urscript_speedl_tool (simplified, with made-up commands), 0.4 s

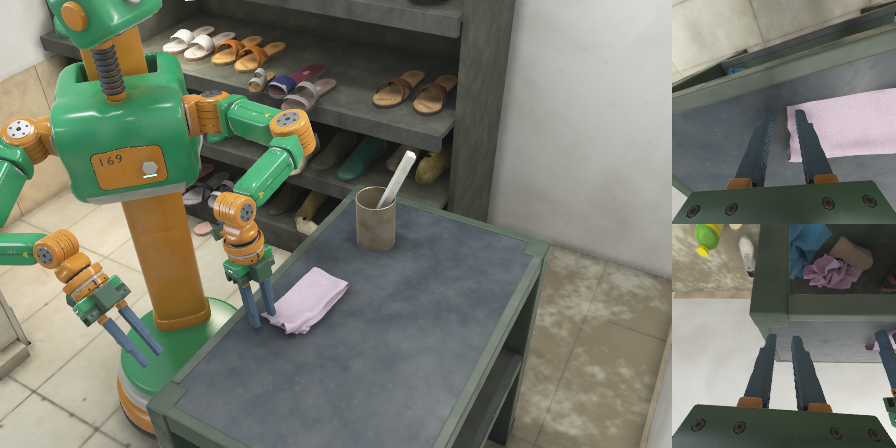R -342 821 712, 61 68 -40, 59 -5 81, 18. L -169 861 834, 10 99 -10, 67 1 74, 27. Camera 877, -3 62 79, 100 4 0

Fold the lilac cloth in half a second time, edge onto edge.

right: speedl(in_tool([0.000, 0.000, 0.000, 0.00, 0.00, 0.00]), a=5)
right: rq_move(196)
left: speedl(in_tool([-0.015, -0.007, -0.062, -0.01, 0.00, 0.00]), a=5)
left: rq_move(127)
